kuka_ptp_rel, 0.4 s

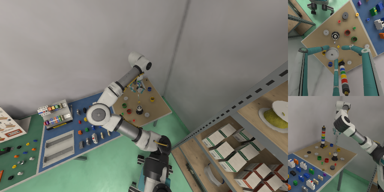R joints 130 -3 66 108 52 101 88, 321 -569 326, 0 0 -100, 91 -41 0, 52, tips 0 -33 199, 25 14 199, -30 18 200. Torso joints 234. Base. Head -74 53. Camera 131 -79 948, 17 -58 -80, -96 -28 0

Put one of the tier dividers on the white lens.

PTP_REL {A1 0.99, A2 -0.39, A3 0.84, A4 -0.22, A5 -0.60, A6 -0.70, A7 0.83}
GRIP(30.4)
SET_thumb({thumb_x 0.0, thumb_y 4.9, thumb_z 0.0})
SET_index({index_x -5.1, index_y -2.3, index_z -0.2})
SET_middle({middle_x 4.0, middle_y -4.0, middle_z -1.2})
